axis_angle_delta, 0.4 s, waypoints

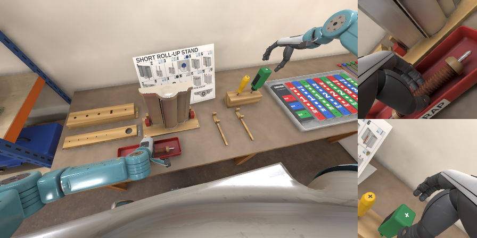R 540 -553 265, 4 9 -100, 100 0 4, 66, tips 15 6 124, 24 87 125, 6 87 125. L 352 57 23, 1 0 -100, -100 4 -1, 17, tips 15 -29 124, 23 -62 125, 6 -62 125. Base. Camera 119 -17 623, 53 -13 -84, -24 -97 0

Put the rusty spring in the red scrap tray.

right position: 0.0 0.0 0.0; gripper: 6.6; thumb: 0.0 0.0 0.0; index: 0.0 0.1 0.0; middle: 0.0 0.0 0.0
left position: 0.0 0.0 -0.1; rotation: 0.27 0.96 -0.10 0.1; gripper: 1.9; thumb: 0.0 0.1 0.0; index: 0.0 -0.2 0.0; middle: 0.0 -0.1 0.0
base: 0.0 0.0 0.0
